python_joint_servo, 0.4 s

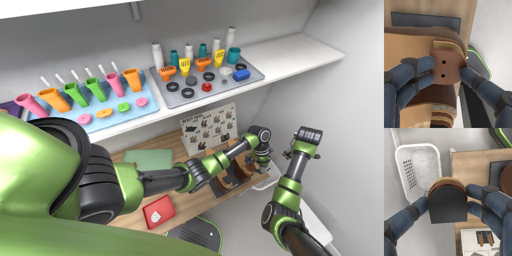R joints 9 20 92 159 78 32, 623 -344 1101, 0 0 -100, -74 67 0, 40, tips 0 -29 145, 12 28 146, -12 28 146. L joints -36 32 66 40 -99 90, 498 -171 1055, 0 0 -100, -67 -74 0, 30, tips 0 23 145, 12 -25 147, -12 -24 147. Torso joints 832. Base. Head 22 54. Camera 103 25 1828, 54 22 -81, 37 -93 0
right.servo_j([0.152, 0.342, 1.612, 2.770, 1.356, 0.552])
right.gripper.move(0.040)
right.move_thumb(0.000, -0.029, 0.145)
right.move_index(0.012, 0.028, 0.146)
right.move_middle(-0.012, 0.028, 0.146)
left.servo_j([-0.633, 0.551, 1.147, 0.702, -1.734, 1.568])
left.gripper.move(0.030)
left.move_thumb(0.000, 0.023, 0.145)
left.move_index(0.012, -0.025, 0.147)
left.move_middle(-0.012, -0.024, 0.147)
torso.move(0.832)
base.move(0.000, 0.000, 0.000)
head.move(0.380, 0.948)

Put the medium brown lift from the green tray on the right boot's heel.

right.gripper.move(0.026)
right.move_thumb(0.000, -0.015, 0.142)
right.move_index(0.012, 0.016, 0.143)
right.move_middle(-0.012, 0.016, 0.143)
left.servo_j([-0.633, 0.551, 1.111, 0.698, -1.706, 1.545])
left.gripper.move(0.016)
left.move_thumb(0.000, 0.006, 0.139)
left.move_index(0.012, -0.010, 0.143)
left.move_middle(-0.012, -0.010, 0.143)
head.move(0.377, 0.948)
